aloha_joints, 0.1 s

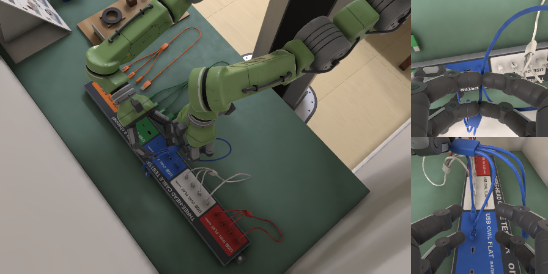R joints 9 13 38 30 95 -98 23, 617 -51 82, 21 88 -43, 97 -23 0, 36, tips 18 -26 147, 18 26 146, -18 26 147, -18 -26 147. L joints -20 10 54 47 134 130 39, 582 13 144, 14 -6 -99, 42 91 0, 0, tips 18 8 131, 18 -5 131, -18 -7 132, -18 7 132. Torso joints 732. Base. Camera 829 185 980, -32 -17 -93, -61 79 6
[-0.347, 0.182, 0.948, 0.824, 2.338, 2.264, 0.675, 0.00, 0.018, 0.008, 0.131, 0.018, -0.005, 0.131, -0.018, -0.007, 0.132, -0.018, 0.007, 0.132, 0.152, 0.235, 0.656, 0.516, 1.666, -1.715, 0.405, 0.28, 0.018, -0.026, 0.147, 0.018, 0.026, 0.146, -0.018, 0.026, 0.147, -0.018, -0.026, 0.147, 0.732, 0.000, 0.000, 0.000]

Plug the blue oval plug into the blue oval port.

[-0.347, 0.181, 0.950, 0.825, 2.338, 2.265, 0.674, 0.00, 0.018, 0.001, 0.126, 0.018, 0.006, 0.124, -0.018, 0.004, 0.124, -0.018, -0.005, 0.125, 0.152, 0.235, 0.656, 0.516, 1.666, -1.714, 0.405, 0.28, 0.018, -0.026, 0.147, 0.018, 0.026, 0.146, -0.018, 0.027, 0.146, -0.018, -0.026, 0.147, 0.732, 0.000, 0.000, 0.000]
